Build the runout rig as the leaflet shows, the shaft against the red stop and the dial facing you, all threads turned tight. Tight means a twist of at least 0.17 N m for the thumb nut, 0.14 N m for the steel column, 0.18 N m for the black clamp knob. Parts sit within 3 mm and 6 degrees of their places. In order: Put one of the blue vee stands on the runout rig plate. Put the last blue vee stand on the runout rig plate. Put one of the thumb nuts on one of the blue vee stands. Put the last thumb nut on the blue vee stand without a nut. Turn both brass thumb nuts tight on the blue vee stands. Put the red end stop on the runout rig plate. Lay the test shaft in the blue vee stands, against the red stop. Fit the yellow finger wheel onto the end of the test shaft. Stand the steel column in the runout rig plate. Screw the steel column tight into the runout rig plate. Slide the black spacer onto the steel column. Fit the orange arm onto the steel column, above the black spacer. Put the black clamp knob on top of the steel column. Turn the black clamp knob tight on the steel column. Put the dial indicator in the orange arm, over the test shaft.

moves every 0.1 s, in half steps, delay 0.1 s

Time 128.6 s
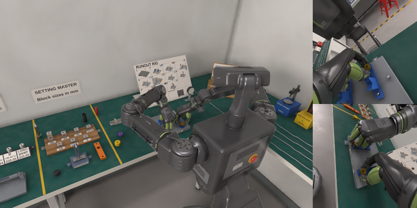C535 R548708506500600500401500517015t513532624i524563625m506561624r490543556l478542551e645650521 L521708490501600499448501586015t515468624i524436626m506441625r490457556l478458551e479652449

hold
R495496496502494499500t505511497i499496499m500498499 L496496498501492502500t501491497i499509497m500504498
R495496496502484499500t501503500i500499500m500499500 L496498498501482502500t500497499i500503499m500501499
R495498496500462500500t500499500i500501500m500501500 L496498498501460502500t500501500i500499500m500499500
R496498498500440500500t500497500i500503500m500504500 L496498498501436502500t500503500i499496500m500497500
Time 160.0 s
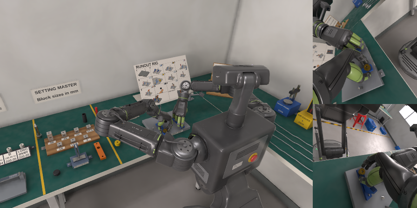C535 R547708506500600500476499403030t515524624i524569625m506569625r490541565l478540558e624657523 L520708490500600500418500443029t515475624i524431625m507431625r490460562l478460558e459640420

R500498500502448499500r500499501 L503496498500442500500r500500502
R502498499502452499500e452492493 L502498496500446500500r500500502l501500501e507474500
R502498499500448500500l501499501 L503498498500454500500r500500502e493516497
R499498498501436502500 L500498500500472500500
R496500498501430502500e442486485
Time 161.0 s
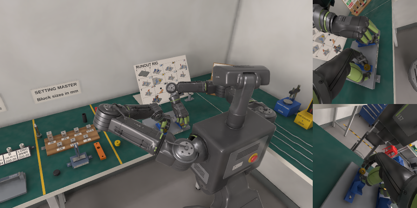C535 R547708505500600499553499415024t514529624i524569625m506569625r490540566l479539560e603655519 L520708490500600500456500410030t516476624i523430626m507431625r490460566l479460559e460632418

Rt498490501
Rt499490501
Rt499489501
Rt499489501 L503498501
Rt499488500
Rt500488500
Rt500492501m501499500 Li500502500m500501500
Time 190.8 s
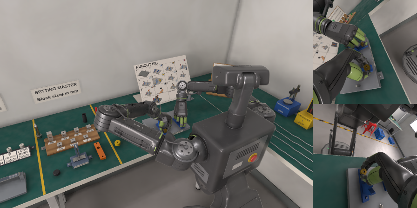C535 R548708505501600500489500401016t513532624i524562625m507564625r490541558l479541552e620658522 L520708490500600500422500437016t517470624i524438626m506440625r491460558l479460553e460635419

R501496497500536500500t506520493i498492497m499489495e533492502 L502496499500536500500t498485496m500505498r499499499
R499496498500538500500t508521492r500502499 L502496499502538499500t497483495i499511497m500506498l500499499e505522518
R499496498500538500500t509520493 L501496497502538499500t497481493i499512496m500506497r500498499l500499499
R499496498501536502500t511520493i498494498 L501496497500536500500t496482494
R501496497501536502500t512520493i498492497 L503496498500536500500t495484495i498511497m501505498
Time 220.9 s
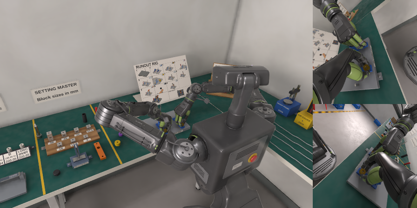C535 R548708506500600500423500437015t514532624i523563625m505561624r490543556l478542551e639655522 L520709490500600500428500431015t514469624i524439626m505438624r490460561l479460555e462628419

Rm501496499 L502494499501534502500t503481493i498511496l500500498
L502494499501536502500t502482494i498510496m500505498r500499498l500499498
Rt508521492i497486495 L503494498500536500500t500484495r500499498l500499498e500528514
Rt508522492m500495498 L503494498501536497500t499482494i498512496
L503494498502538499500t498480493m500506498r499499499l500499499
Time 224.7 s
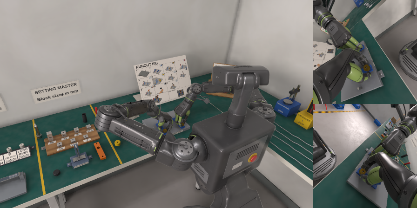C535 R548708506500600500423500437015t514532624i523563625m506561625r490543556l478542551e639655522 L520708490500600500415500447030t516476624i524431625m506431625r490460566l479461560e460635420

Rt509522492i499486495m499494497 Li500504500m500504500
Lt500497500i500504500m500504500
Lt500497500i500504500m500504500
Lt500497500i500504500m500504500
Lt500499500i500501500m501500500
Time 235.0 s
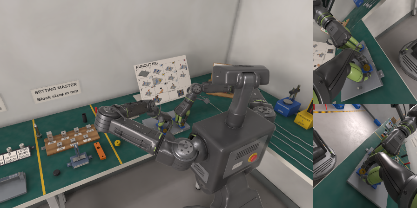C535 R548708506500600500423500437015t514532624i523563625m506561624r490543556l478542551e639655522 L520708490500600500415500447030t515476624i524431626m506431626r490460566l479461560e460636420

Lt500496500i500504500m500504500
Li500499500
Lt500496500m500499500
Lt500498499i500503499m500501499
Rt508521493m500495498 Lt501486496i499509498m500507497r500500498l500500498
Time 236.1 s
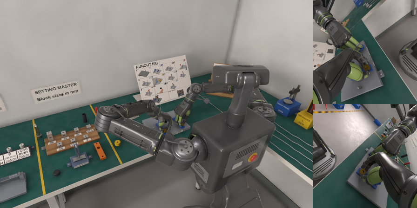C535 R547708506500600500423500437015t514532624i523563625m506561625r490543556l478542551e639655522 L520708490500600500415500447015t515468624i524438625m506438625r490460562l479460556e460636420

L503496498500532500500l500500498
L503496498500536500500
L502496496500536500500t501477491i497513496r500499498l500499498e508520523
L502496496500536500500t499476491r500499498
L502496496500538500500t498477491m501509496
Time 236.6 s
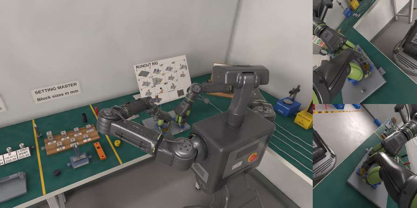C535 R547708506500600500423500437015t514532624i523563625m506561625r490543556l478542551e639655522 L520708490500600500404500471015t518468624i524438625m505440624r490460559l479460553e460641423

L502496496500538500500t496479492m501508496r500499499l500499499
Rt509521493 L501496494500536500500t494480493i499513495m501507497e515508531
L501496494500538500500t492482493r499499499l500499499
L501496497500538500500t492483494i499511496r499499499
L500498500500536500500t491483493i498509497
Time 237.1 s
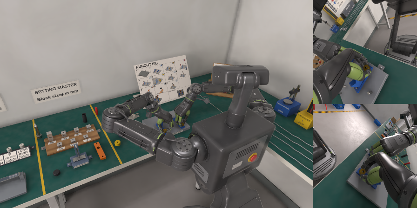C535 R547708506500600500423500437015t514532624i523563625m506561625r490543556l478542551e639655522 L520708490500600500400500502014t521468624i524439625m505439625r490459557l478459551e463645430

L500498500500536500500r500499499
L499496498501536502500e522500533
L501498497501532502500t494480493i498511497m501509496
Lt494478492i498512496m500511495r500499500
L501496497500504500500t493478492
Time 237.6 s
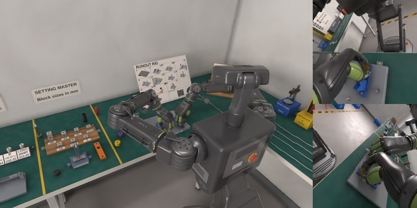C535 R548708506500600500423500437015t514532624i523563625m506561625r490543556l478542551e639655522 L520708490500600500407500536015t518468623i524438625m505439625r490457556l478458551e468646437

Lt493479492i498510496m500511495
L502498499t493480492
Rt505512497i499492498m500497499 Lt495488496i499506498m500507497
Rt501502500i500499500m500499500 Lt499498500i500501500m499501500
Rt500498500i500502500m500502500 Lt500502500i500498500m499499500
Rt500497500i500504500m500504500 Lt500503500i500496500m500496500
Rt501494500i500506500m500507500r500499501l500499501 Lt499506500i500493500m500494500r500501501l500501501
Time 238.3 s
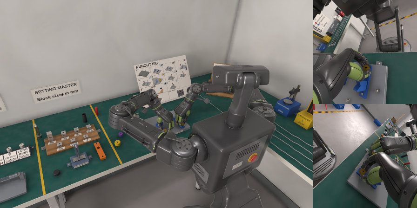C535 R548708506500600500423500437018t513530625i523564625m506562625r490543556l478542551e639655522 L520708489501600500408501540017t519470624i524438625m505437625r490457556l478458551e468646437

Rt502494499m500507500r500499502l500499504 Lt497506500i500493500m501493500r500500503
Ri500502500r500498506l500499503 Lt497504500m501496500r500501505l501502505
Rt501499500m500502500r500499504l501498506 Li500498500r500503505l501501503
R499498498500498500500r500497504l500500503 L499498498500498500500r500502506l501501506
R501498497500494500500r500498503l500500503 L499498498500492500500
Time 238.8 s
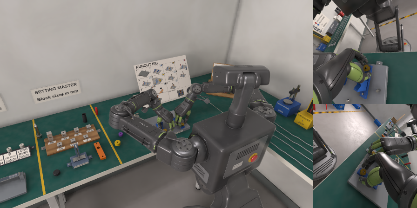C535 R548708505500600500423500437031t515523624i523569625m506570625r490541561l478540555e639655522 L520708490500600500408500540031t516476624i524430625m506430625r490458560l478460555e469646437

R502500499500478500500r500499503l500500502 L501500497500478500500r500499503l500501504
R502500499502450499500r500500502 L501500497501450502500r500500502l500500502e476492463
R499498498502428499500r500500502 L501498497501428502500
R498498497500422500500r500501502l501500501 L499496496500420500500t499500500e468476442
R499498498498434501500 L499498496500420500500
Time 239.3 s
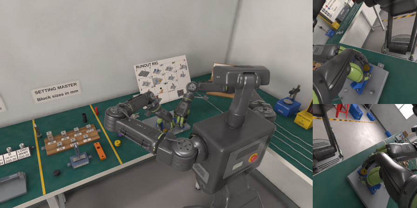C535 R548708505500600500449500414030t515524624i523569625m506570625r490539564l478539559e631657523 L520708490499600500400499506031t516476624i524430625m506430625r490459566l478461559e464645430

R502498499500464500500 L501498497502420499500
L503498498502432499500e492458467
L506496498499464498500
hold
R500500500500500500500
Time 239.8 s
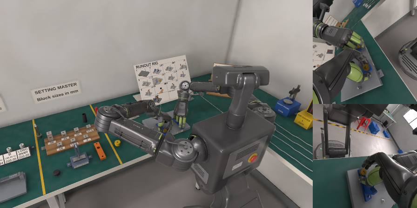C535 R548708505500600500478500402030t515524624i523569625m506570625r490540566l479540559e623658522 L520708489500600500415500447031t515476624i524430625m506430625r490460566l478461559e460636420

hold
R501498497t500510500i500492500m500491500 Lt500491500i500509500m500510500
Rt500506499i500499500m500498500 Lt501495499i500502499m500503499
Rt500502500i500499500m500498500 Lt500499500i500502500m500502500
Rt500499500i500496500m500495500 Lt500497500i500504500m500500499
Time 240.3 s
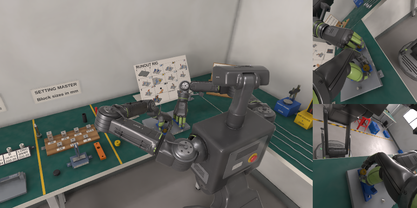C535 R548708505500600500478500402020t515529625i523565625m506565625r490540566l479540559e623658522 L520708489500600500415500447021t515471624i524436625m506436626r490460566l478461559e460636420

Rt500499500i500496500m500495500 Lt500498501i500503501m500499501
Ri500496500m500495500 Li500504500
Rt500503499i500499500m500498499 Lt500496499i499502499m500502499
Rt501517496i499493498m500492497r500500498l500500499 Lt501485495i499508497m500508497r500500498l501500498
Rt503529489i498487495m499486493r500500497l500500497 Lt502483494i498509497m500509496r500500497
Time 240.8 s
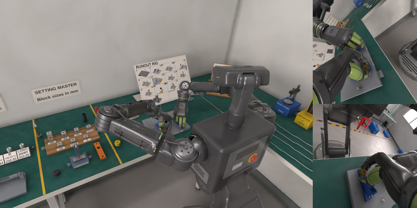C535 R548708505500600500478500402019t515528624i523563625m506563626r490540566l479540559e623658522 L520708489500600500415500447019t515469624i524437625m506435625r490460566l478461559e460636420

Rt504534485i498484493m499483491 Lt502483494l501500497
Rt503527489i498487495m499485493r500500497 Lt502480493i498510497m499509497r500500497
Rt502521492i498490496m500487494r500500497l501501498 Lt502479492i498511496m499509496r500500497l500500498
R499496498501506502500t501521492i498491497l501501498 L500498500503504501500t502478492i498512496m500510496l500500498
R499498498501520502500r500500497l501501498 L500498500501518502500r500500497l500500498
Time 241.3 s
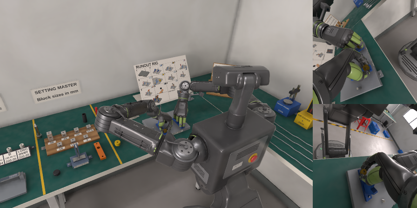C535 R548708505500600500478500402015t516532624i523561624m506562625r490540562l479540556e623658522 L520708489500600500415500447016t515468624i523438625m506437624r490460562l479461556e460636420

R499498498500532500500t501524491i499490497l500500498e527494501 L499496503500532500500t502476491i498513496m500511496l500499498
R500498500500536500500t502527489i498488496m498485493r500501497l500500498 L501496502500536500500r500499497l500499498
R499498498500536500500t504530487i498487495m498483492l500500498 L500496500500536500500m499509497l500499498
R499498498500538500500t505531486m498482491l500501498 L499498498500538500500t499473489i498515495m500510496r500499498l500499498
R499498498500538500500t506531486i497486495m500483492r499501498 L501498497502538499500t498470486i498518493m500512494e510514522
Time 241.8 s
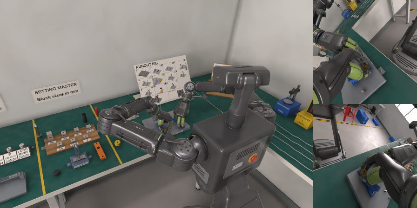C535 R548708505500600500450500414014t513532623i524560624m506562625r490541558l479541553e630657523 L520708490500600500403500475015t519467624i523438625m505438624r490459558l478459552e460642423

R499496498500538500500t507531486e528490498 L502496499500536500500t497469486m500513494r499499499l500499499
R499496498501536502500 L500496500500536500500
R499498498501536502500t510531487m498483492r500502499l500500499 L500496500500536500500t496470486i497515494r499499499
R501498497500538500500t511530488i497488495 L500496500500536500500t494471487r500499499
R499498498500538500500t513528488m497484492 L501496502500538500500t493473487
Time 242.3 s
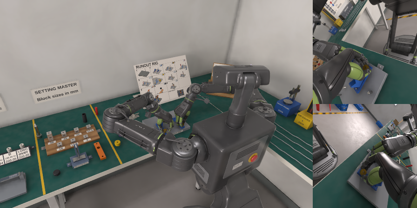C535 R548708505500600500423500436014t509532623i524559624m508562625r490542556l478542551e638656522 L520708489500600500400501509011t521465623i525441625m505437625r490458556l478458551e463645430

R498498501500538500500t514527489i497491496m498485493e518482498 L501496502501538502500t492474488i497513495
R500498500500538500500t515526490m499487494 L501496502501536502500t490476488
R504498495500530500500i497487495m500490495 L499496503503530501500t489477489i497511496r500499500
R503498493500516500500t515527488i497486494m500490495 L501496504501516502500e513494516
Lt487479490i497508496
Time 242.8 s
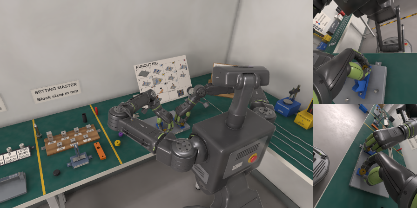C535 R547708506500600500408500462013t509533623i524561625m506559624r490543556l478541551e643652521 L520708489501600500408501538008t522463622i524443624m505437625r490457556l478458551e468647436

Rt517528488
Rt517529487i498484494m499489495 L502494506503500501500
Rt517530486i498482493m499488494 Lt487478489i498510496m501516492
Rm499490495 Lt487477488i498511496m500517492
Rt510519493i498489496m499495497 Lt495487495i499507498m500511496
Rt501503500i499498500m500499500 Lt498498499i500501499m499502499
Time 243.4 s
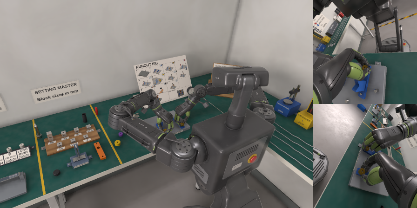C535 R547708507499600501407500464011t511533623i523562625m506556623r490543556l478541551e644652521 L520709489501600499409501541008t522462622i523442624m506436625r490457556l478458551e468647437

R505498489t500498500i500502500m501503500 Lt500502500i500498500m500498500
Rt500496500i500504500m501505501 Lt499504500i500496500m500496500
Rt502493500i500507500m501509501r500499501l500499501 Lt497508501i500494500m500494500r500501501l500501501
Rt505493500i500507500m500511501r500499502 Lt494510501i499493500m501494500r500500503l500500503
Rt506494501i500503500m500510501r500498506l500499504 Lt492511501i499493500m501498500r500502506l501502505
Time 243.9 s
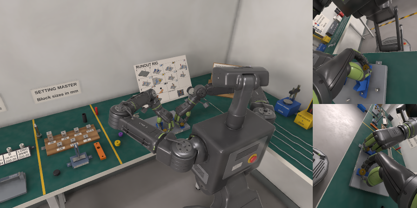C535 R547708506499600500407500464021t509528623i523566625m506562624r490543556l478541551e644652521 L520708490501600500409500541018t523467623i524436625m505432625r490457556l478458551e469646437

Rt504498501m500505501r500499504 Lt494506501i500496501m501501500r500501503l500501503
R501498497500498500500m500501501r500497505l501499506 L501500497500498500500t497502501r500503504l501502505
R501498497500492500500m500499500r500498504 L501500497500492500500r500501505
R502498499500478500500t500501500l501499504 L501500497500478500500l501501503
R501498497500452500500i501500501m500499500r500500502 L501500497500452500500r500500502l500500502
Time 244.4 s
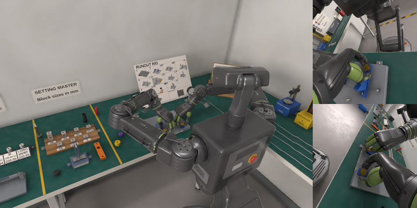C535 R548708505500600500408500461031t515524624i523569625m507570625r490539563l478539557e643652521 L520708490500600500407500538031t515476624i524430625m506431625r490460563l479461558e468646437

R499498498500432500500 L501498497500432500500r500500501l500500501e470486451
R499498498500424500500r500501501l500500501 L498498497500424500500
R501498497500424500500r500501501 L498498497500424500500
R501498497501424502500r500501501e431506500 L501498497500424500500e485462455
R500498500501424502500 L503498498500426500500
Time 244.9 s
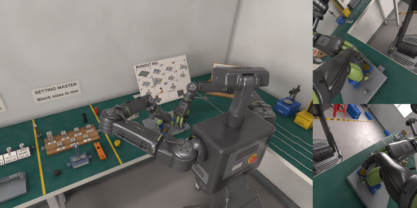C535 R548708505500600499446500416030t515524624i524569626m506569625r490540565l479539559e632658523 L520709490500600500402500478031t515476625i524430625m506431625r490460566l478461560e461643424

R503498501502428499500 L503496498500430500500
R502500499502438499500 L502498499500436500500e516428492
R502500499500462500500 L503498498502462499500
L503496498502486499500
hold
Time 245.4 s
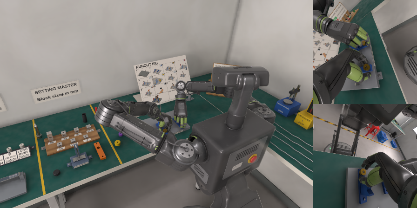C535 R547708505500600500500500400030t515524624i524569626m506569625r490540566l479539560e616658522 L520708490500600500429500430031t515476625i524430625m506431625r490460566l478461560e462627419

hold
hold
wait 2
L503500501498500501500
hold
hold
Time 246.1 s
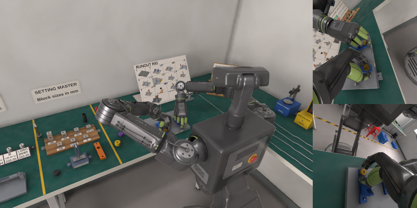C535 R548708505500600500502500400030t515524624i524569626m506569625r490540566l479539560e616658522 L520709490500600500431500428031t515476625i524430625m506431625r490460566l478461560e463626420

hold
Rt500511500i500493499m500490500 Lt500489500i500511500m500510500
Lt500491498i500504499m500503499l500500499
Rt500507500i500494500m500495500 Lt500496500i500504500m500503500l501500500
Rt500498499i500496500 Lt500498499i499503499m500501499
Rt500498499i500496500m500500499 Lt501485496i499510498m500508498r500500498l500500499
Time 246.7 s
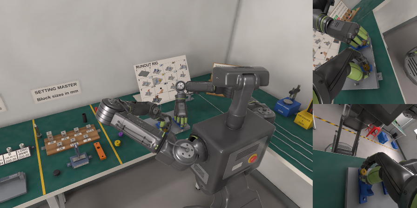C535 R548708505500600500502500400018t515530625i524563625m507563626r490540566l479539560e616658522 L520709490500600500431500428020t515470624i524435625m506435625r490460566l478461559e463626420

R502498499t501514496i499495498m499492497r500500499l500500499 Lt503472489i498516495m500514495r500500497l500500497
Rt503528491i498490496m499486494r500500497l501500497 Lt504466485i497518493m499516493
Rt503529490i497489495m499485494 Lr500500497l501499497
Rt502525491i498489496m500487494r500500497 Lt504474490i497514495m499510496r500500497
Rt502524491r500500497l501500497 Lt504477492i498513496m501508497l501499498
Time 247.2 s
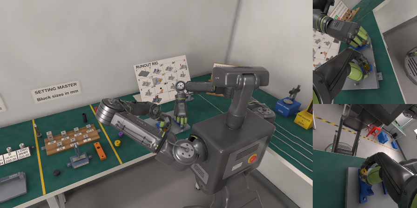C535 R548708505500600500502500400015t515532624i524562625m506562625r490540563l479539557e616658522 L520709490500600500431500428014t514468624i524437625m505440624r490460563l479461556e463627420

R501496497500508500500 L502496499500508500500m501508497r500500497l500500498
R503496498500522500500r500500497 L502496499500524500500l500500498
R503496498500534500500r500500497l500500498e534496504 L503494498500534500500
R502496496500538500500 L503494498500536500500t502478491r500499498l500499498
R501496497501536502500t505526490m498485493r500501498l500501498 L505496497502536499500e498530511
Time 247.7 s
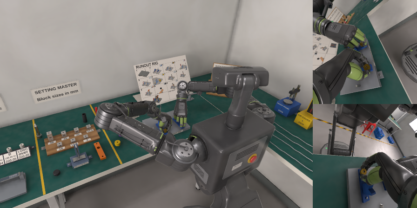C535 R548708505500600500487500401015t513532624i524561625m507563625r491540559l479539554e620658522 L520708490500600500421500439015t517468624i524437626m506439625r490460559l479460553e461633419

R501496497501536502500t507529489i497489496m498483493 L505494497502536499500t500475490i497516495m500510496r500499498
R501496497500536500500t509531487i497488496m498482492r499501499 L505494497500538500500t500471487i497517493m500511494r499499499l500499499
R499496498500538500500t511532486i497488495m499481491r499501499l500501499 L503494498500538500500t499468486i497518493m500512494r499499499
R499496498500538500500t512531487i498489496 L502496496500536500500
R499496498501538502500t513528488i497490496m500483492r500501499e531488499 L502494496500536500500t496468485r500499499
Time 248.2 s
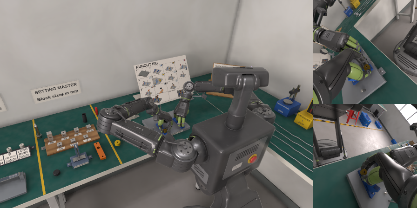C535 R548708505500600500454500411013t508533623i524560625m506563626r490541557l479540552e630658523 L520708490500600500405500469014t520468624i524437625m506441624r490459557l478458551e461641423

R498496497501538502500t515527489r500501499l500501499 L502494496500538500500t495469486r500498499
R502496496500536500500t515525491m499486494 L503494493500538500500t493471487i498518493m500509495
R504496495500536500500r500502499 L503494493498538501500t491472487
R502496496500538500500t516524491i498489496 L503494493498540501500t489473488m500508496e518502531
R501496497500530500500t514524491i498490497m498487494 L503494493500532500500t488474489i496516494
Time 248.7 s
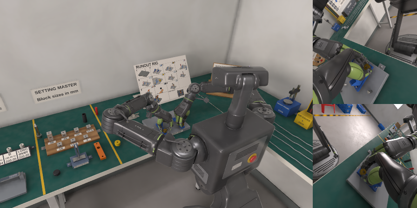C535 R548708505500600500427500432014t510532624i524561625m507562626r490542556l478542551e638656522 L520709490501600500400500503012t524466624i525437625m506441624r490457556l478458551e463645429

Rt514523491 Lt487475489
Rm499491495
Rt513523492i497489496m500492496 Lt486475489
hold
Rt507512497i499494498m500496498 Lt495487496i499508498m501504498
Rt499500500i501500500m500499500 Lt501500500i501500500m500501500
Rt500498500i501502500m500502500 Lt500502500i500498500m500498500
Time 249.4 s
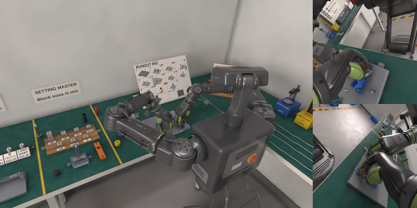C535 R547708506499600500418499442014t512532624i524562625m506559625r490543556l478542551e640655522 L520709490501600500401501516012t524466624i524437625m505441624r490457556l478458551e465645432

Rt501496500i500504500m500504500 Lt499504500i499496500m500495500
Rt503490500i500511500m500511500r500499502l500499501 Lt496510500i500490500m500488500r500501502l500501501
R502500496t504490500i499508500m500512500r500496504l501497503 Lt492511500i500493500m501487501r500502505l500500503
Rt503492500r500499505l501498505 Lt492508500m501491501r500501504l500501504
Rt502498500m500503500r500499503l500499503 Li499499500m501497501r500502506
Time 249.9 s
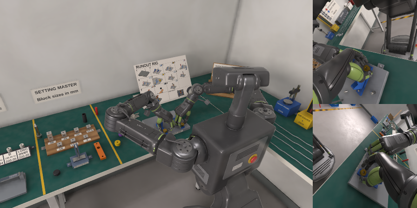C535 R548708505500600500418499442033t513523624i524571625m506570625r490542557l478541552e640655522 L520708490501600500401501517031t522476624i525428626m505431624r490458558l478459552e465645432

Rt501501500r500501505l500500502 Lt497500500i499500500r500501505l501502505
Rm501499500l500500502 Ll501502503
Lr500500502l501501503
Rr500500502 Lr500500502l500500502
Rl500500502
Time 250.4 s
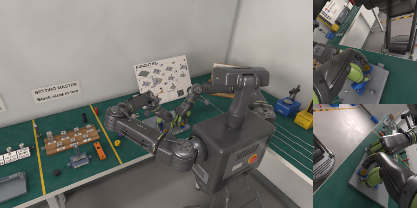C535 R548708505500600500419500442036t515521624i524572625m507573625r490541564l478539557e640655522 L520708490501600500401501517036t515479624i524428626m506428625r490459565l479461558e465645432

hold
R502488499r500499501 L499488498
R502470499l501500501 L499472498
R501452502500504500500l501500501 L497454499498498501500
R504442507497510499500 L493440500498492501500
R512444518492524498500e518472495 L482438505497478499500
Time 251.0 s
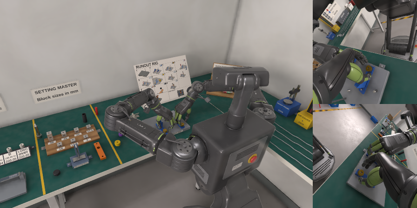C535 R548704505500600500418500442036t515521624i524572625m507573625r490540566l479539559e641652522 L520704490501600500401501517036t515479624i524428626m506428625r490459566l478461560e465643432

R518458531485540496500e533476492 L472448509492462496500e490474473
R522468536481550496500 L464458512489450495500e487476470
R524470539481554501500 L459460515491446497500e486482468
R527474540481552501500 L459466515491446497500e488484467
R527474540479552502500 L457470514489448495500e490482466
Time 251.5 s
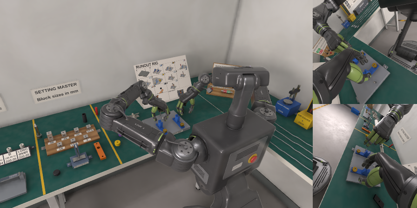C535 R553691513498599486403495478036t515521624i524572625m507573625r490540566l479539559e651647519 L512689493505600494402503479036t515479624i524428626m506428625r490459566l478461560e462637424

R525472538481552503500 L454476514491448494500e490488471
R525472538482552502500 L451480516494446492500e488494467
R525472538482552502500 L448488515496448491500e488496464
R528472539482554505500 L446492517496448491500
R527472537481554508500 L446496517496448491500
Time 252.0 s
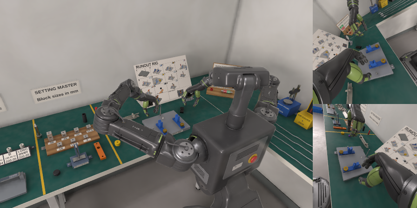C535 R560684524484595472404493529036t515521624i524572625m507573625r490540566l479539559e664645514 L499683497516598491425507434036t515479624i524428626m506428625r490459566l478461560e459633415

R529472536482552509500 L445498515496448491500
R529474536485552510500 L445500515496446491500e494492473
R527474537485552510500 L446498517496446491500e497488478
R526472536483554511500 L446498517497448492500e499486481
R528472534483554511500 L447500514497448492500e502484484
